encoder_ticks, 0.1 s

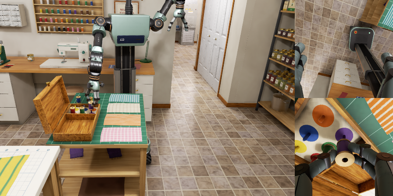R joints 41 12 60 -1 -92 -42, 644 -382 962, 13 -18 -98, 82 57 0, 20, tips 0 -19 145, 12 15 146, -12 20 146. L joints 19 147 126 -32 79 -71, 314 327 1371, 0 0 -100, 0 -100 0, 126, tips 0 75 145, 12 -74 147, -12 -74 147. Torso joints 829. Base. Camera 2010 -467 1582, -87 29 -40, 30 95 3
2514,2180,2726,2039,997,1569,20,0,-19,145,12,15,146,-12,20,146,2270,3715,3478,1684,2948,1241,126,0,75,145,12,-74,147,-12,-74,147,829,0,0,2048

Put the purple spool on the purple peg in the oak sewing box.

2513,2180,2725,2040,999,1569,5,0,-9,141,12,9,143,-12,10,143,2270,3715,3478,1684,2949,1242,126,0,75,145,12,-74,147,-12,-74,147,829,0,0,2048
